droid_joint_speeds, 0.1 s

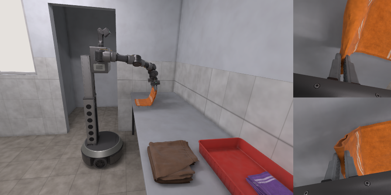R joints 87 -6 -127 37 -58 20 52, 693 -106 201, 14 -1 -99, -99 0 -14, 12. L joints 86 -8 -129 33 -58 23 53, 693 92 201, 14 1 -99, -99 0 -14, 7. Torso joints 910. Base. Camera 310 -1749 638, 16 94 -30, 99 -15 4

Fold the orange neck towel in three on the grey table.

[0.04, 0.14, 0.15, 0.30, 0.03, -0.24, 0.09, 0.94, 0.04, 0.12, 0.15, 0.26, 0.01, -0.22, 0.06, 0.96, 0.000, 0.000, 0.000, 0.00]
